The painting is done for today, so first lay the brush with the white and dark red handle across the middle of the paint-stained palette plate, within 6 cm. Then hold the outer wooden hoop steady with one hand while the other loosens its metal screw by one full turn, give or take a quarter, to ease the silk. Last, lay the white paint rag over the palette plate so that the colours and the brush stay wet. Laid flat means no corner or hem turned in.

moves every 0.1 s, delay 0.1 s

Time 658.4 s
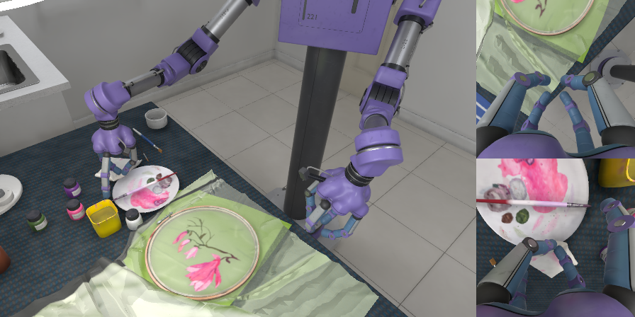C541 R402697458499600493400500509000t500490678i616500677m500509677r385500677 L552674386471596504443479579035t500527679i527500679m500473679r474500679

R500500500498483500500
R500500500498483500500
R500500500497483499500
R499500500496483499500
R499500501496484498500
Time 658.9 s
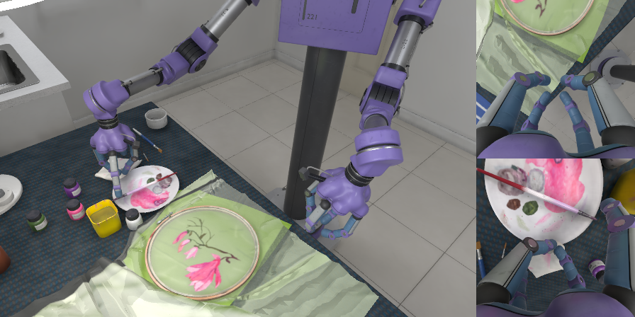C541 R402697458502599490403500478000t500490678i616500677m500509677r385500677 L552674386471596504443479579035t500527679i527500679m500473679r474500679

R500500501495485498500
R499500500493486497500
R499501501492488496500
R499500501492491495500
R500500501492493495500
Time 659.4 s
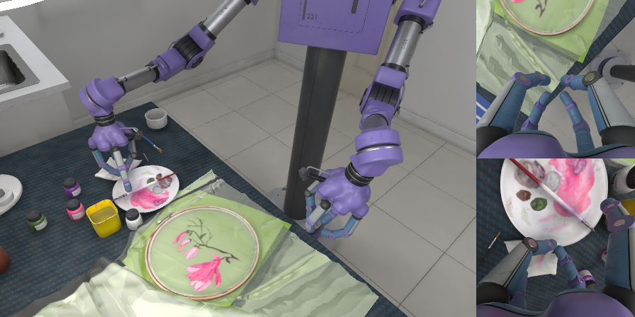C541 R402697458510598481412500452000t500490678i616500677m500509677r385500677 L552674386471596504443479579035t500527679i527500679m500473679r474500679

R499500501493496496500
R498501502495498496500
R496501504497498498500
R493500506499497500500
R491501509501495500500
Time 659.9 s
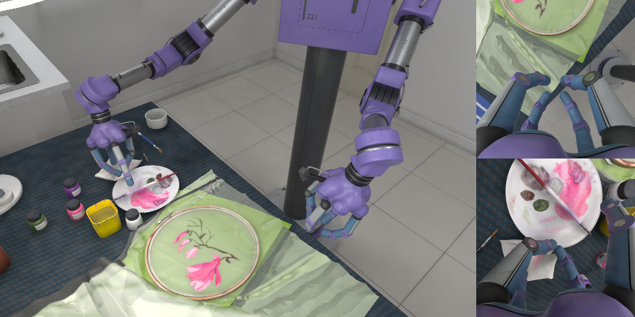C541 R401697459518594472416500445000t500490678i616500677m500509677r385500677 L552674386471596504443479579035t500527679i527500679m500473679r474500679

R489501511501495500500
R487501512501494501500
R486502514501494502500
R485502515502493501500
R484502516502493501500
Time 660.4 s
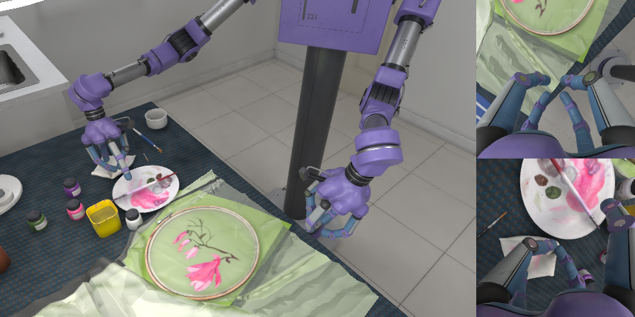C541 R395697465520595475422499437000t500490678i616500677m500509677r385500677 L552674386471596504443479579035t500527679i527500679m500473679r474500679

R483502516501493501500
R483502517501493502500
R483502517501492502500
R483502517502492502500
R483502517502493501500
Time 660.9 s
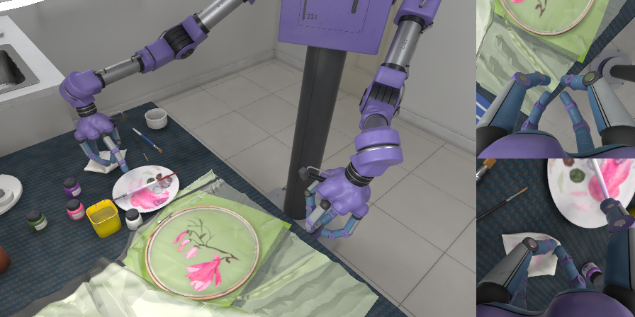C541 R387698474521596480432499427000t500491678i616500677m501509677r386500677 L552674386471596504443479579035t500527679i527500679m500473679r474500679

R483501517501493501500
R484501516501493501500
R485502515501494502500
R486502514501494502500
R486501514501495501500
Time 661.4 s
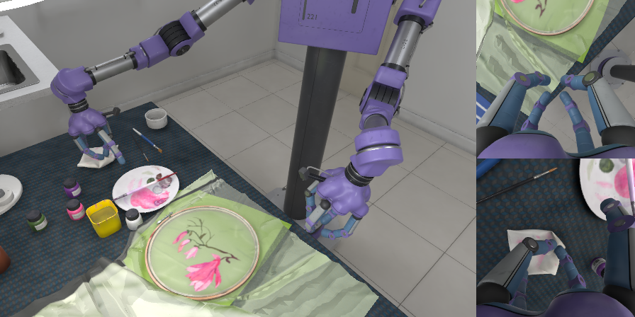C541 R378699483521597485442500419000t500491678i616500677m501509677r386500677 L552674386471596504443479579035t500527679i527500679m500473679r474500679

R488501512501496501500
R490501509501496502500
R495500505503498505500
R499498501505499509500
R502498499507500511500
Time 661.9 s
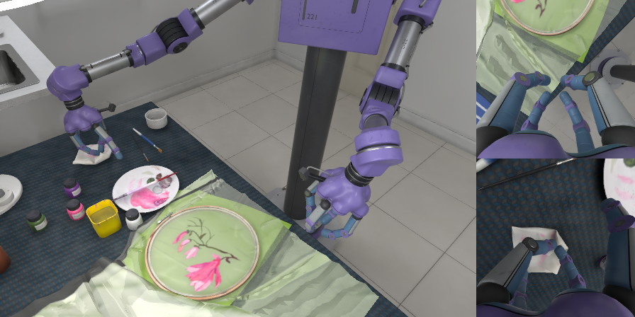C541 R372700489518598489448500414000t500491678i616500677m501509677r385500677 L552674386471596504443479579035t500527679i527500679m500473679r474500679

R502499499506500511500
R502500499504500507500
hold
hold
hold
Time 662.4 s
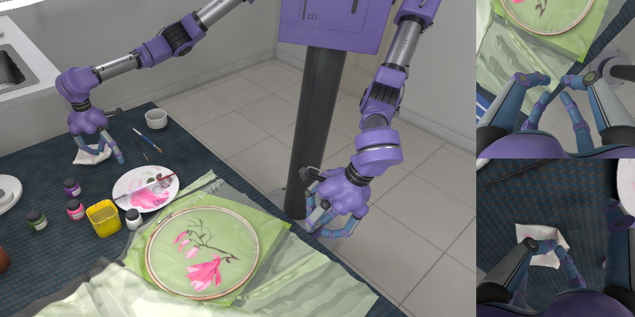C541 R373699489503600498448500414000t500491678i616500677m501509677r385500677 L552674386471596504443479579035t500527679i527500679m500473679r474500679

R505500496
R511501493
R514501491
R514501491
R513503491
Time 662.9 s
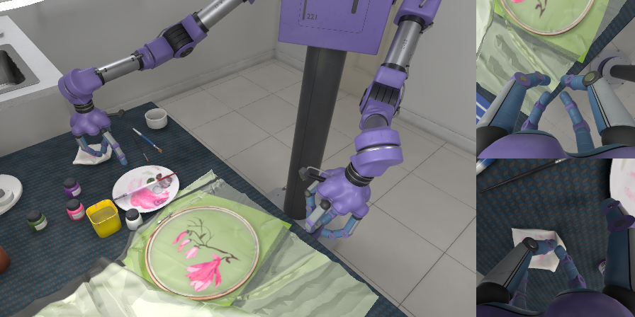C541 R376699486503600498448500414000t500491678i616500677m501509677r385500677 L552674386471596504443479579035t500527679i527500679m500473679r474500679

R512504492
R511505493
R509504494
R505503496
R502501498
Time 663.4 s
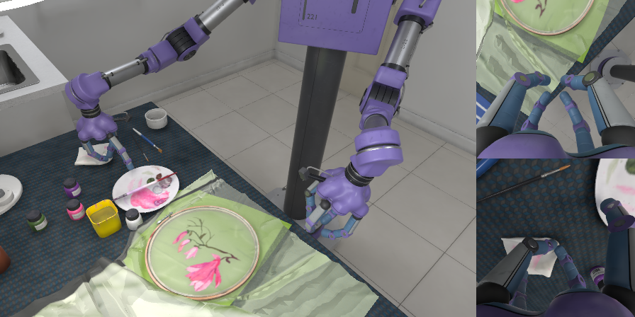C541 R382701482503600498448500414000t500491678i616500677m501509677r385500677 L552674386471596504443479579035t500527679i527500679m500473679r474500679

hold
hold
R500499500t500511493r499500500
R500498500t500502496i508500497m499494494r491500496
R500498500t500484500i520500489m499515500r479500489
R500498500t500473502i523500486m499529502r478500486
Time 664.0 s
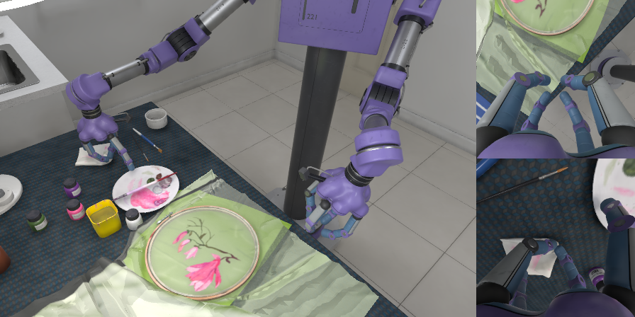C541 R383701482504600498448500414000t500490677i617500676m501509677r383500676 L552674386471596504443479579035t500527679i527500679m500473679r474500679

R500497500t500476502i519500487m499532504r478500484
R500497500t500483501i514500489m500522503
R500498500m500509501r489500490
R500498500
R500497500r495500496
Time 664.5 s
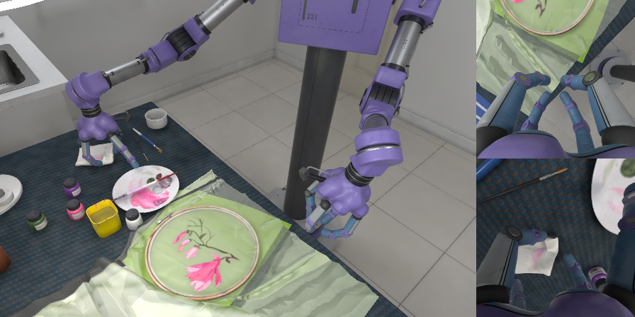C541 R383700482504600498448500414058t500462678i644500659m500539679r359500662 L552674386471596504443479579035t500527679i527500679m500473679r474500679

R500495500r495500496
R500489501
R500483501501500501500
R500477501501500502500
R501474501
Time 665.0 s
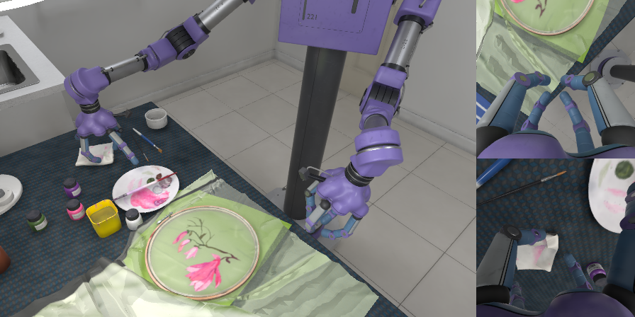C541 R383695482503600498448500414059t500460678i645500658m500539679r355500658 L552674386471596504443479579035t500527679i527500679m500473679r474500679

R501472501501500501500
R501473501501500501500
R501478500501500501500
R500484501
R500491500
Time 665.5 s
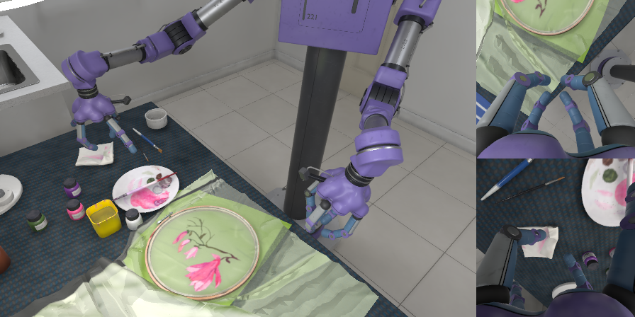C541 R383682483500600499448499414059t500460678i645500658m500539679r355500659 L552674386471596504443479579035t500527679i527500679m500473679r474500679

hold
hold
hold
R494505505500501500500t500489500m500511500
R487509510500503500500
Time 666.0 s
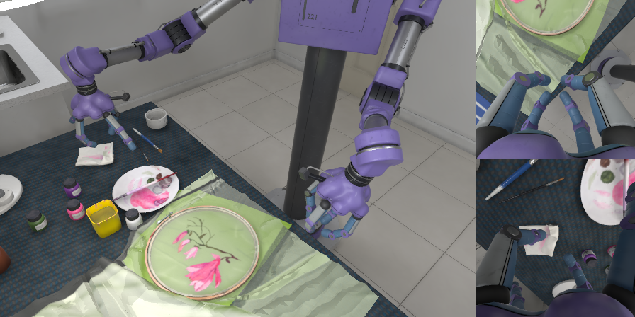C541 R383679483500600500448500414060t500460678i645500658m500540679r355500659 L552674386471596504443479579035t500527679i527500679m500473679r474500679

R480514516500504500500
R475516520500505500500
R472519523500506501500
R472519523500506501500
R477519520500505501500
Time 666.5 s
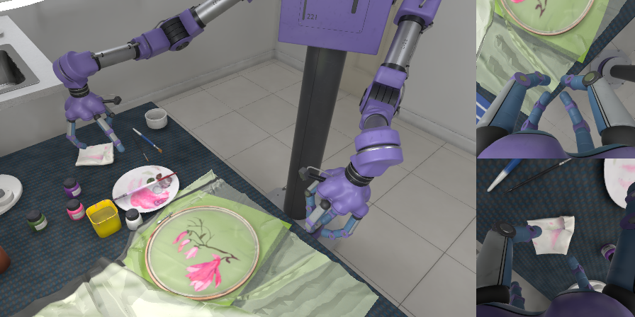C541 R371688493500600500441500419081t500450678i645500658m500550679r355500659 L552674386471596504443479579035t500527679i527500679m500473679r474500679

R482519516500504501500
R488519510
R493519505500501501500
R498519502
R500517500
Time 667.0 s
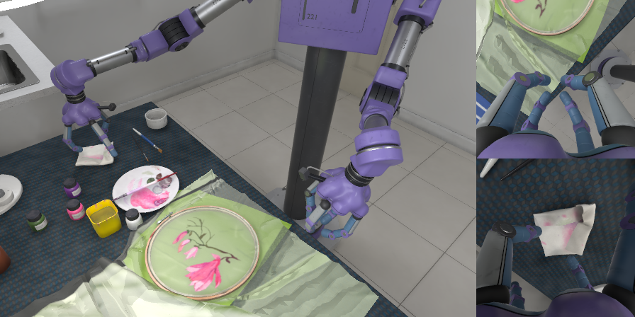C541 R364698499500600500437500423081t500450678i645500658m500550679r355500659 L552674386471596504443479579035t500527679i527500679m500473679r474500679

R500510499
hold
hold
hold
R500503500
R500506500
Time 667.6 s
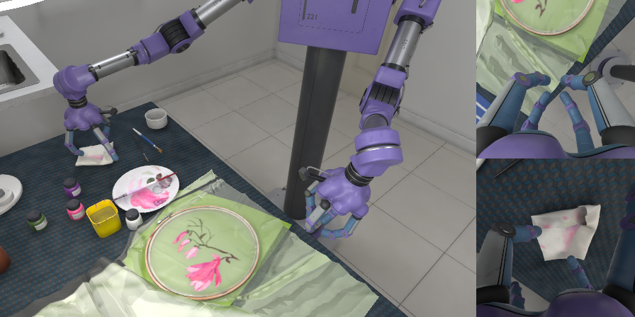C541 R364702499499600500437500423081t500450678i645500658m500550679r355500659 L552674386471596504443479579035t500527679i527500679m500473679r474500679

R500507500
R500507501
R501507500
R501507500
R500505500
